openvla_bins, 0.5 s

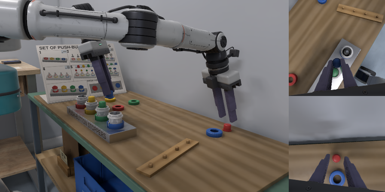R 283 67 869, 28 89 36, 41 23 -88, 42. L -120 -19 856, 30 94 16, -24 24 -94, 23. Base. Camera 344, 0 -97 -25

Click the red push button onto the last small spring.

128 128 128 128 128 128 84 145 158 100 128 153 134 24 128 128 128
